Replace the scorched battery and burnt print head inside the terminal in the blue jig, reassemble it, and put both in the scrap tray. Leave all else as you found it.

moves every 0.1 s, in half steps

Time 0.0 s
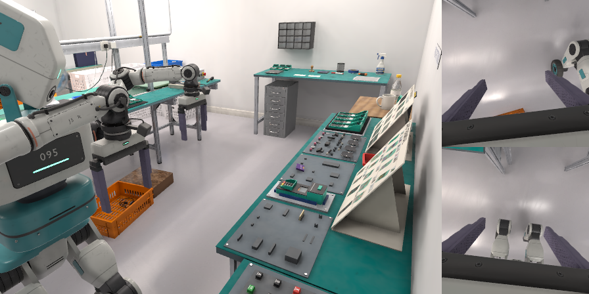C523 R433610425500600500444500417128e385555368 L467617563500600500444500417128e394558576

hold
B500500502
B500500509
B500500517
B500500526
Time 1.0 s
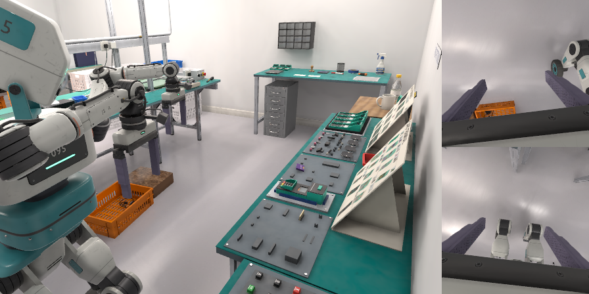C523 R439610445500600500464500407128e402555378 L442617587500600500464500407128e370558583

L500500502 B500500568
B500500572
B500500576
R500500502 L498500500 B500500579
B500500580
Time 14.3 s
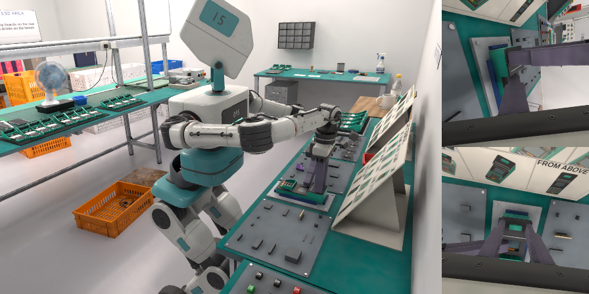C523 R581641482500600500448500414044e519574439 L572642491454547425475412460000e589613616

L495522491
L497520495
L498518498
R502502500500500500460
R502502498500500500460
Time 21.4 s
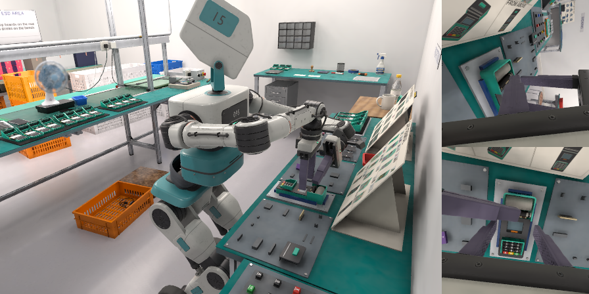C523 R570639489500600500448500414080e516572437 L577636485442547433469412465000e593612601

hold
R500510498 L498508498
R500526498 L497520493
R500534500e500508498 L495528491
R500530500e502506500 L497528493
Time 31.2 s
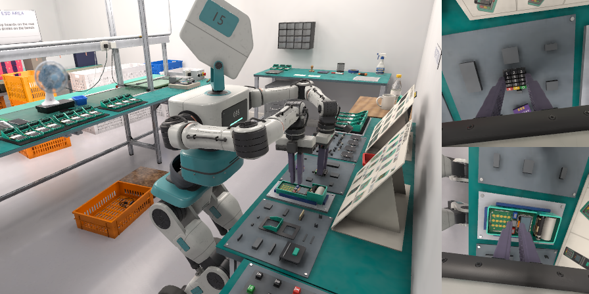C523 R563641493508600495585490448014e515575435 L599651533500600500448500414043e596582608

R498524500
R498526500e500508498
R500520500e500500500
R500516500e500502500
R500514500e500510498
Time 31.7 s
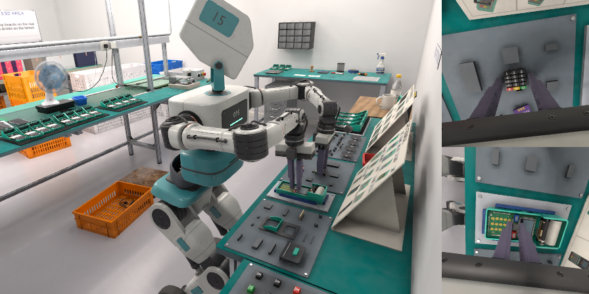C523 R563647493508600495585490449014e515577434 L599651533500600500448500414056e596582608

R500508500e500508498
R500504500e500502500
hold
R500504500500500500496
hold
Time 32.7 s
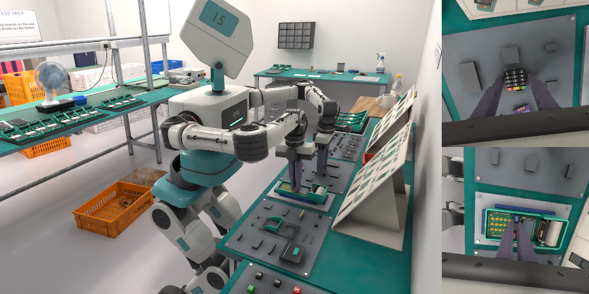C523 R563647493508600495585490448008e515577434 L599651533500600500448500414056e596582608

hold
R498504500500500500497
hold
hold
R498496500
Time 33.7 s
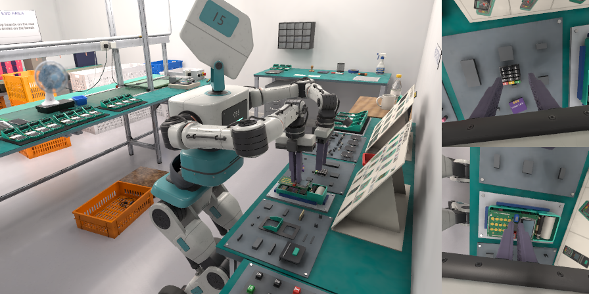C523 R563637493508600495585490448008e515574434 L596642529500600500448500414056e596579606

R484440473 L440466442
R468458448 L429486434
R456484430e437494448 L426494430
R452504422e428506444 L424496427500500502496
R450512417e418514443 L424496427
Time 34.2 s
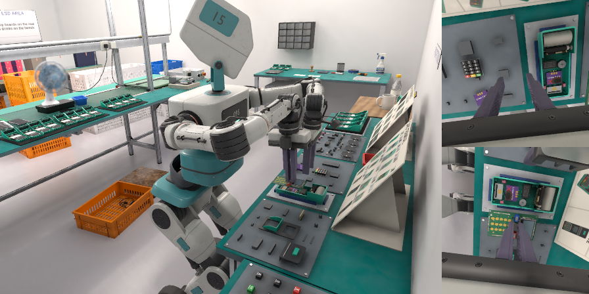C523 R553631477509600495585490448008e501571424 L576639510500600501448500414048e596575585

R450516419 L426496428500500500496
R453518428 L430496432
R461522441 L437502439498500500496e477494426
R477530464 L456516459e483500451
R492534487 L477526478498500502496e492508474
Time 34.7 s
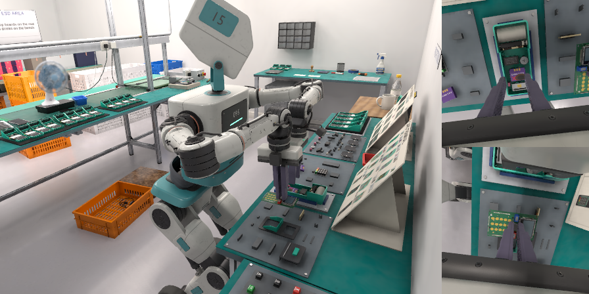C523 R543637461509600496585490448008e483576414 L561640495501600501448501414036e592573564

R498522498 L493520493
R500506500 L498508498
hold
L500500500
L500502500
L500512500
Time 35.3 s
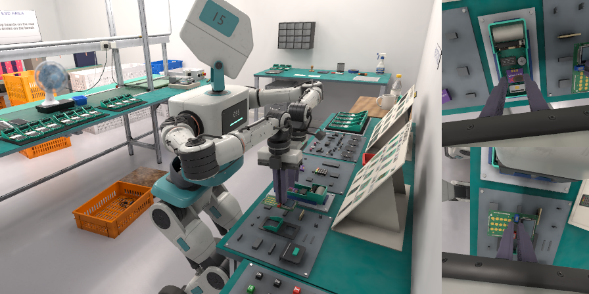C523 R543639461508600495585490448008e483577413 L560642495500600500448500414036e591575563

L500524500
L500528500
L500524500500500500505
L500514500
hold
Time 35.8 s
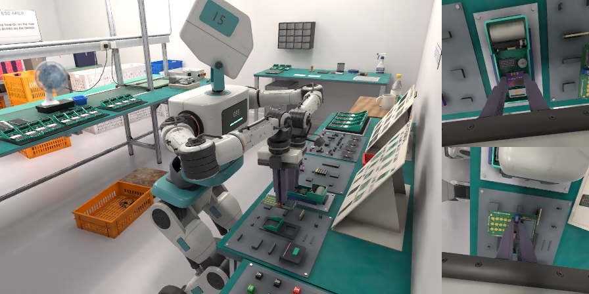C523 R543639461508600495585490448008e483577413 L560648495500600500448500414036e592578563

hold
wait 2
L500502500
L500506500
L500512500
L500518500
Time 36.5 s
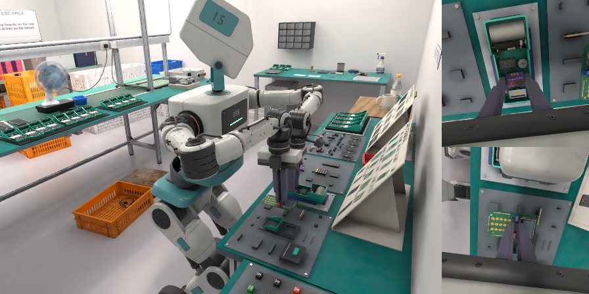C523 R543639461508600495585490448008e483577413 L560649495500600500448500414041e592578563

L500520500
hold
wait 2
L500504500500500500496
L500502500
hold
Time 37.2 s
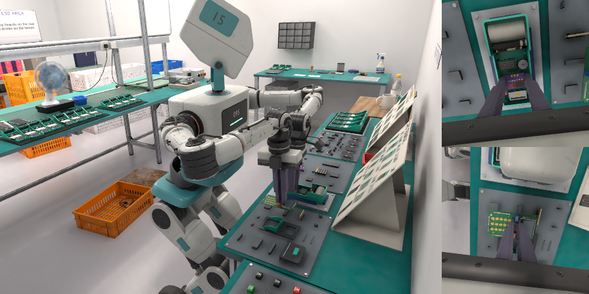C523 R543639461508600495585490448008e483577413 L560650494500600500448500414039e592579563

hold
hold
L500502500500500500496
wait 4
L500490500
L500476500
L500456500
L508444503
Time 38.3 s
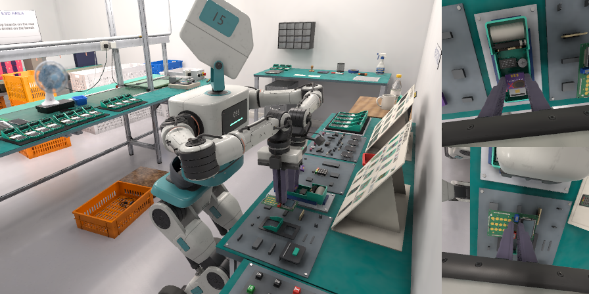C523 R543639461508600495585490448008e483577413 L560645495500600500448500414039e592577563

L536456518
L566478533e516488553
L582504543
L588518546
L590524545
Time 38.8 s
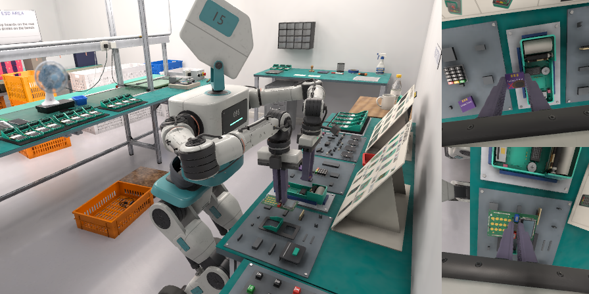C523 R543639461508600495585490448008e483577413 L575640502500600499448499414039e596576577

L585526542
L564534532
L539542520
L519538509
L506528503
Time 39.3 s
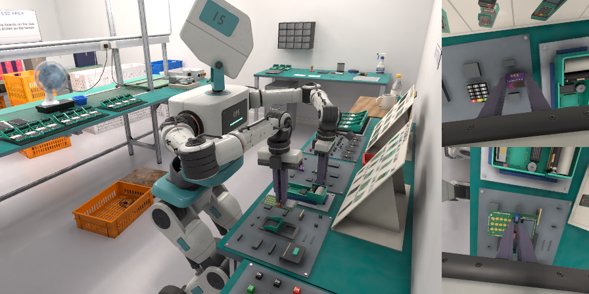C523 R543639461508600495585490448008e483577413 L592650511500600500448500414039e597582586

L500514500
L498504500500502500500
hold
hold
L500502500500500500513
hold
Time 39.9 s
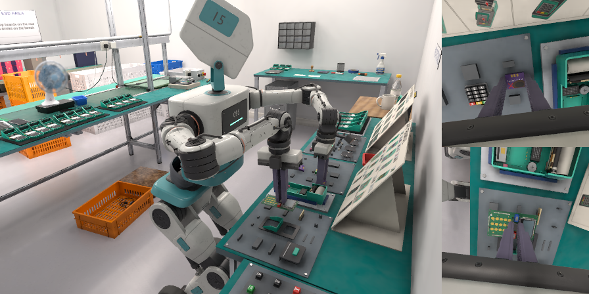C523 R543639461508600495585490448008e483577413 L592652511500600500448500415039e597582586

hold
hold
L500496500
L500476500e498482498
L497456506502498500500e498472502
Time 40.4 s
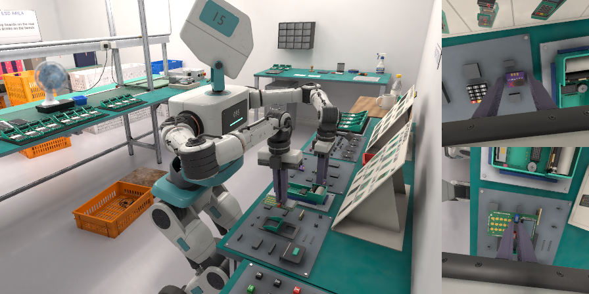C523 R543639461508600495585490448008e483577413 L592649511500600500448500415052e597581586

L489452529505492505500e499478518
L479462555510486512500e499484532
L469480580513480518500e500496553
L462492597517476521500e498504562
L462496601519476523500e496506566
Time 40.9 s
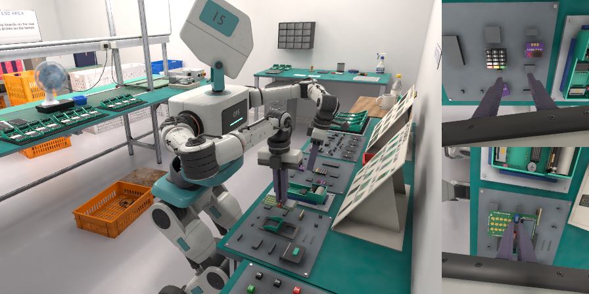C523 R543639461508600495585490448008e483577413 L584642530486599510463504407052e597578597

L465500594519478521500e494508566
L475510567514484514500
L486518536507492507500
L494514513503498505500
L497506504
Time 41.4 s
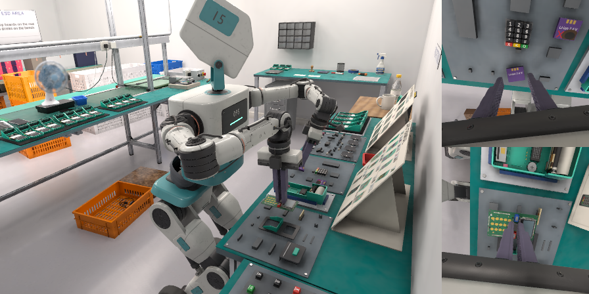C523 R543639461508600495585490448008e483577413 L580644543475596515471508404052e595580608

hold
L500500500
L502502498
L500512498502498500500
L500524500502498502500
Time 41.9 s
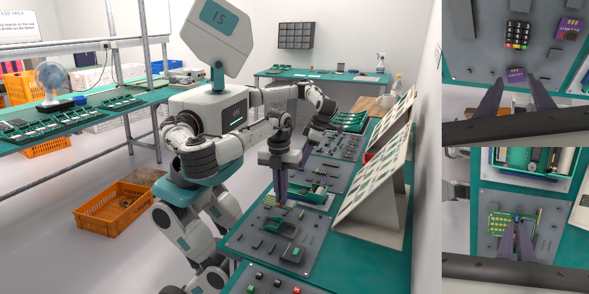C523 R543639461508600495585490448008e483577413 L579646542475595516472508404052e596581607

L500526500
L502520500
L500510500
L500504500
hold
L500500500500500500495
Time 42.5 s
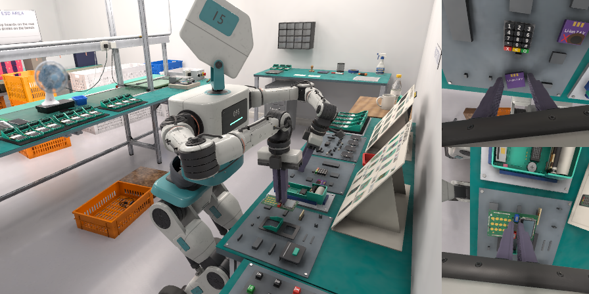C523 R543639461508600495585490448008e483577413 L580650542474595516472508404052e596583607

hold
hold
L500500500500500500495
hold
L500500500500500500495
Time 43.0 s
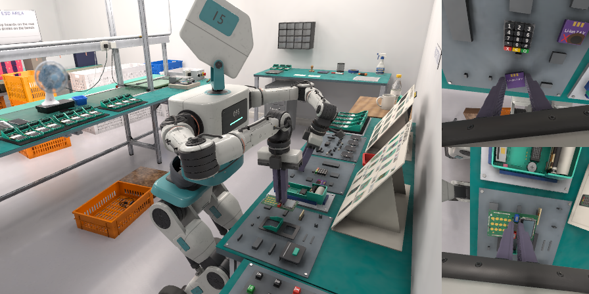C523 R543639461508600495585490448008e483577413 L580650542474595516472508404042e596583607

hold
L500500500500500500495
hold
L500500500500500500495
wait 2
L500482500
L499466496
L491452478498502498500
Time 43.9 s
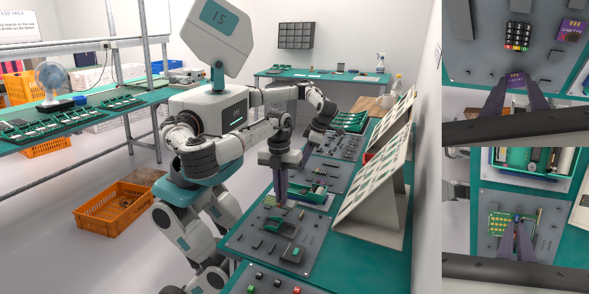C523 R543639461508600495585490448008e483577413 L580646542474595516472508404039e596582607

L482450459497506495500
L472466435493510491500e505474442
L465486414490514486500e504476426
L460496405488518486500e500480413
L461498403486516486500
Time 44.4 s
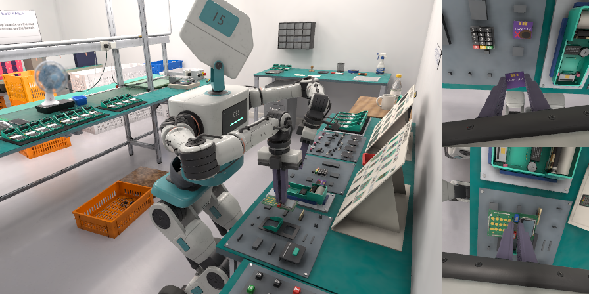C523 R543639461508600495585490448008e483577413 L572639523485598512462505408039e597575589

L461500401486516486500
L461500403486516486500
L464500409486516486500
L468504422486514488500
L478516446491508493500
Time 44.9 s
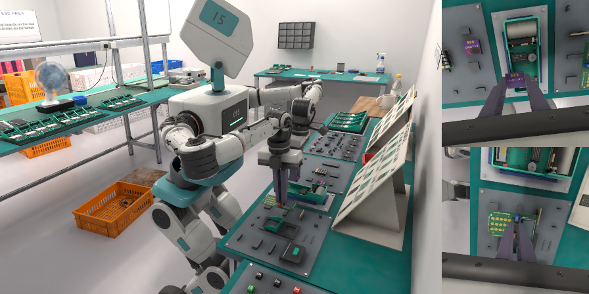C523 R543639461508600495585490448008e483577413 L562639498499600502449501414039e592573566

L489528470
L496522487
hold
hold
hold
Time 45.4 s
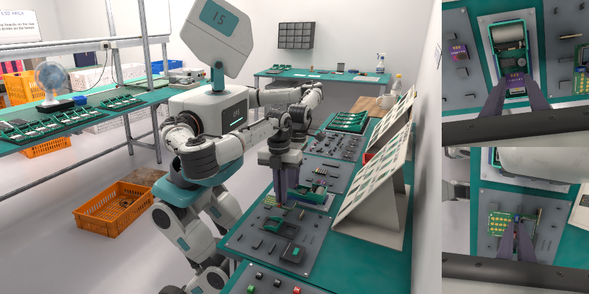C523 R543639461508600495585490448008e483577413 L560643494500600500449500414039e591575563

L500508502500502500500
L500518502
L500520502e500502500
L500516500
L500514500
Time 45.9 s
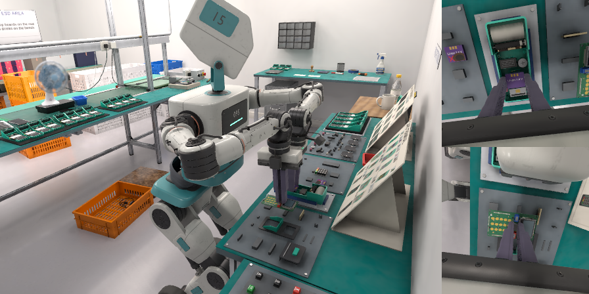C523 R543639461508600495585490448008e483577413 L560647495500600500448500415039e592576563

L500516500
hold
L498502500500500500510
L500500500500500500504
L500500500
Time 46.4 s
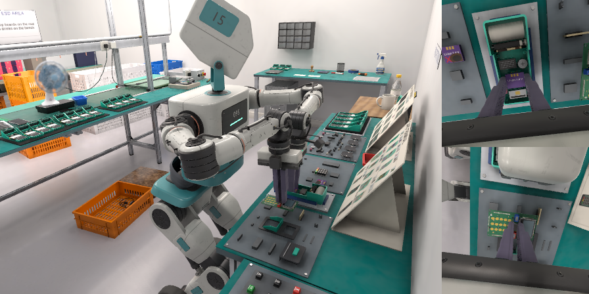C523 R543639461508600495585490448008e483577413 L560649495500600500448500415040e592577563

hold
L500500500500500500495
hold
L500500500500500500496
hold
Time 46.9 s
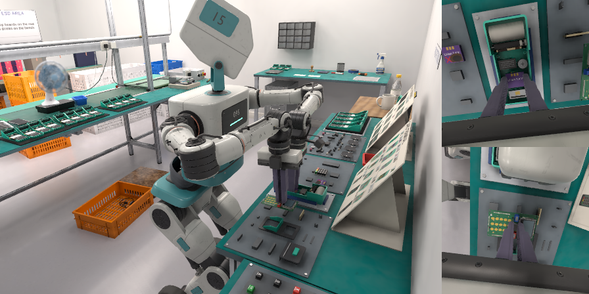C523 R543639461508600495585490448008e483577413 L560649495500600500448500415034e592577563

hold
L500482500
R500496500 L503462505
R503478505 L519448519
R508462513 L539448536500500500522
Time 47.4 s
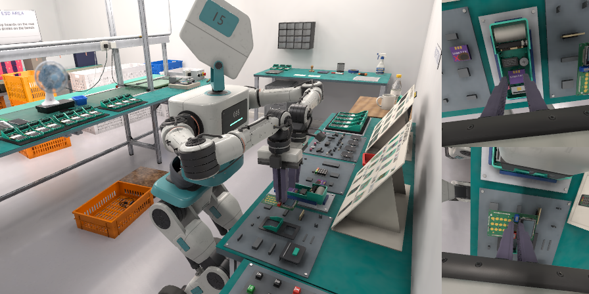C523 R544637462508600495585490448008e483577414 L562642496500600500448500415034e592574565

R524466538 L558468556
R542482565 L570492568
R552496581e586480546 L577506575e516506590
R553502585e585482554 L577508575e512506591
R551506585 L576506573e505510584
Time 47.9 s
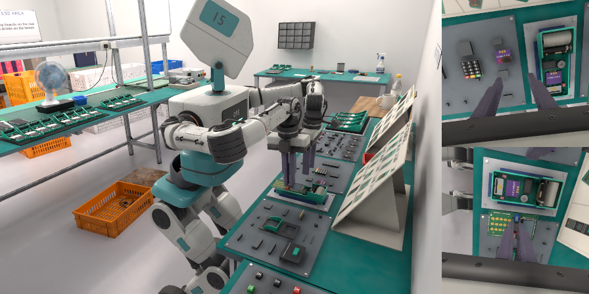C523 R554633479508600495585491448008e502571424 L580639514500600499448499415056e597574588

R548510580 L576508573e500510579
R539522561 L572508570
R526534541 L565508563
R511540518 L544520541
R503538505 L523530522
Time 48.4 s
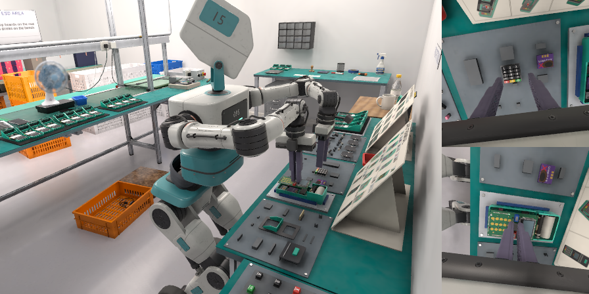C523 R563640493508600495585491448008e515574435 L598642531500600500448500415056e595578607

R500524500 L509522507
hold
hold
hold
R500510500 L500514500
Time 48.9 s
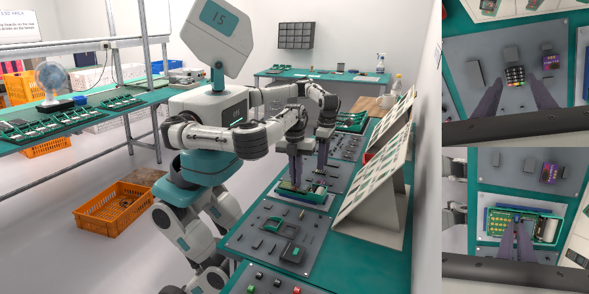C523 R563643493508600495585490448008e515576434 L599645532500600500448500415056e595579608

R500518500500502500500 L502528500
R500522500 L502530500
R500518500 L500522500
hold
hold
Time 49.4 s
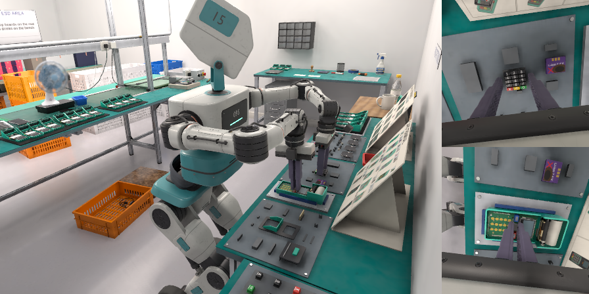C523 R563647493508600495585490448008e515578434 L599650533500600500448500415056e596582608

L500500500
L500500500500500500494
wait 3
L500500500500500500494
hold
L500500500500500500494
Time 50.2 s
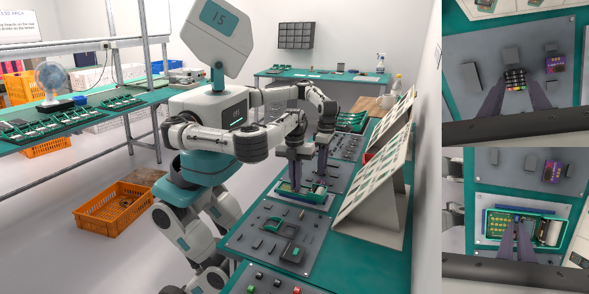C523 R563647493508600495585490448008e515578434 L599650533500600500448500415044e596582608

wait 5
R500504500500500500505
hold
hold
R500502500
R500494500 L500492498
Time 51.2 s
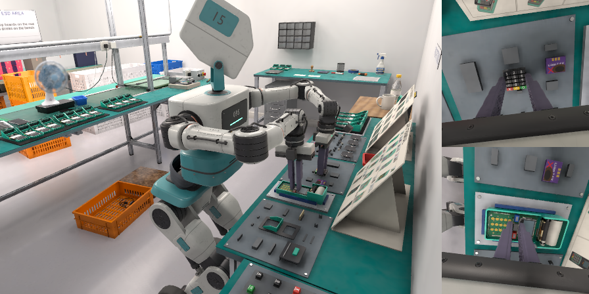C523 R563647493508600495585490448013e515578434 L599650533500600500448500415043e596582608

R500478500 L500476498
R496460487 L487458490
R491450464502500502500 L470444475
R486456437503500505500 L446452457e503466454
R483474418503500507500e444490455 L428474442
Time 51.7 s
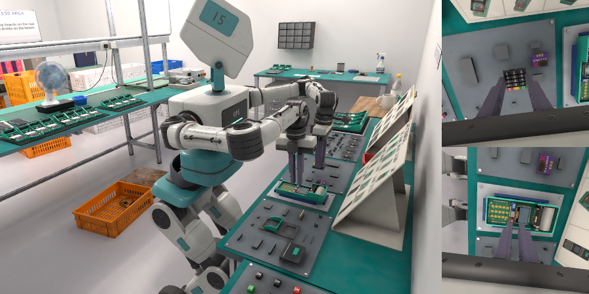C523 R561637486507600496585492448013e510574429 L593640527501600500448500415043e596576602

R478486409503498507500 L419490435
R478490407503498507500 L416494432500500502500
R478492409503500507500 L416496432
R479492412503500505500 L416496432
R483498428501500504500 L417496434
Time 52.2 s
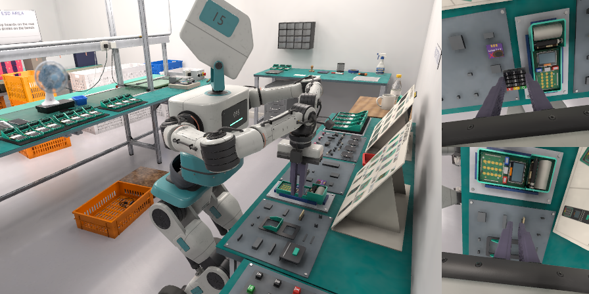C523 R556634461501600500586499448013e493576418 L570638509500600501448501415043e595573579

R489512456 L421496437e478484420
R495518479 L437506450
R497512491 L462524470
L482526487
L495512495
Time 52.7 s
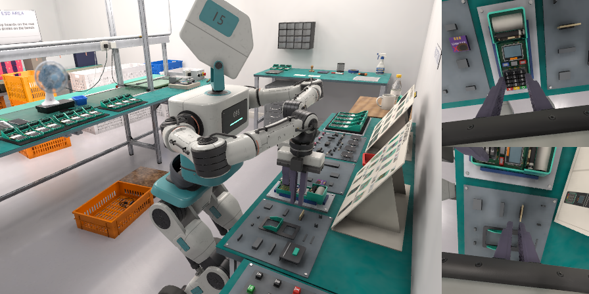C523 R554637455500600500586500448013e490578416 L556641497500600500448500415043e591572564

R502498500500500500500
hold
R500500500
L500508500
L500518500500502500500
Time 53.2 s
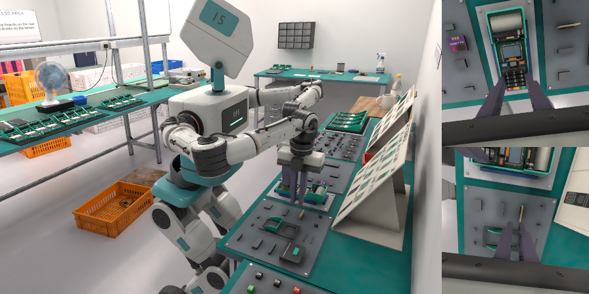C523 R554637455500600500586500448013e490577416 L556642497500600500448500415043e591573563

L502522500
L502520500
L500514500
hold
L500502500
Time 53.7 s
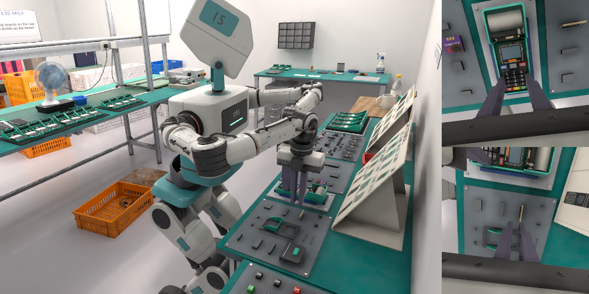C523 R554637455500600500586500448013e490577416 L556646497500600500447500415043e592575563

hold
hold
L500502500500502500510
L500502500500502500508
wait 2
L500488500
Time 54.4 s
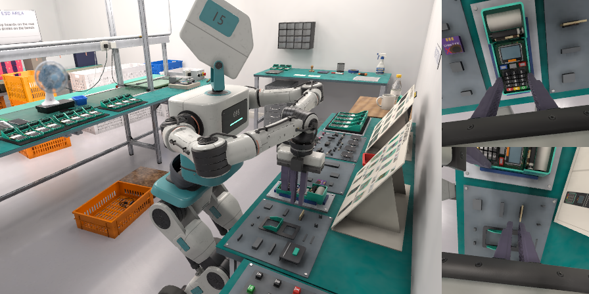C523 R554637455500600500586500448013e490578416 L556646497500600500446500416052e592575563

L502466498
L507458497500506500500
L511468494500518500500
L514482490500528498494
L513492492500534498500
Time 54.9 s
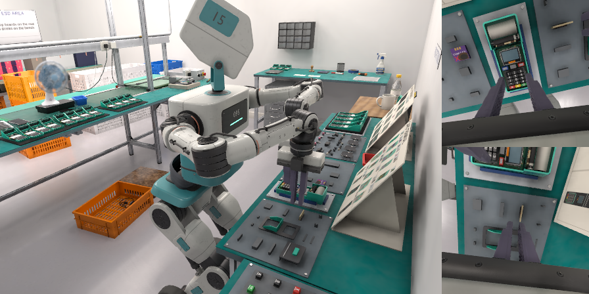C523 R554637455500600500586500448013e490577416 L558638496501600500437500423045e591572563

L511498492500536498494
L515500492501536496500
L516500490501538496494
L516500488500538498500e497494495
L516500488500536498494e497494495
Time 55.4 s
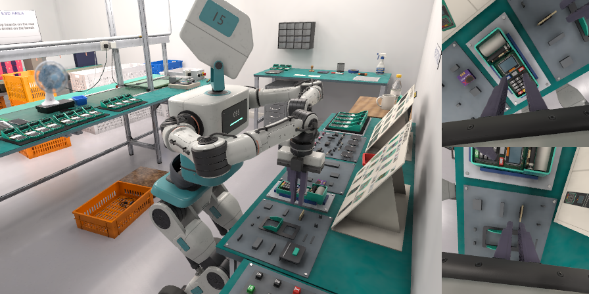C523 R554637455500600500586500448013e490578416 L562638493503600500414502450033e591573562

L516498490501536496500e499502496
L518498491501536496494e500504498
L518500491500536498500
L516500490500536498494
L516500488500536498500
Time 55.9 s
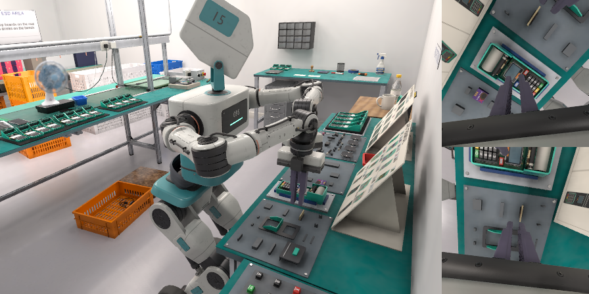C523 R554637455500600500586500448013e490577416 L567638491505600499402505482015e591574561

L516498488501538496494
L518498491501538496500
L516500490500536498500
L516500490500536498500
L516500490500536498500
